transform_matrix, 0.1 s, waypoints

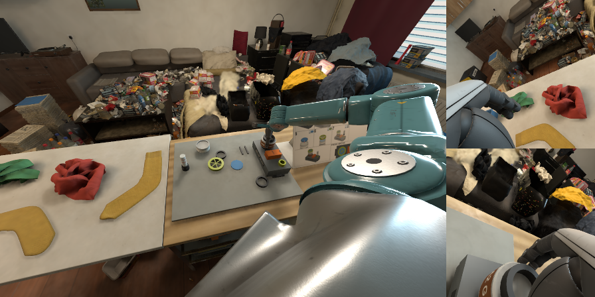R 376 -598 102, -1 0 -100, 51 -86 0, 79, tips 15 -1 124, 21 94 125, 4 94 126. L 450 250 526, 0 0 -100, -100 0 0, 96, tips 15 12 123, 21 -106 124, 4 -106 125. Head -42 45. Camera 105 -54 594, 53 -47 -70, -67 -75 0
right matrix: 0.861 0.508 -0.010 0.376 0.508 -0.861 -0.004 -0.598 -0.011 -0.002 -1.000 0.102; gripper: 0.079; thumb: 0.015 -0.001 0.124; index: 0.021 0.094 0.125; middle: 0.004 0.094 0.126
left matrix: 0.000 -1.000 -0.003 0.450 -1.000 0.000 -0.001 0.250 0.001 0.003 -1.000 0.526; gripper: 0.096; thumb: 0.015 0.012 0.123; index: 0.021 -0.106 0.124; middle: 0.004 -0.106 0.125
head: -0.728 0.777

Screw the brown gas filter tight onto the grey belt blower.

right matrix: 0.354 0.935 -0.011 0.376 0.935 -0.354 0.003 -0.596 -0.001 -0.011 -1.000 0.102; gripper: 0.080
left matrix: 0.000 -1.000 -0.003 0.450 -1.000 0.000 0.000 0.250 0.000 0.003 -1.000 0.526
head: -0.727 0.777
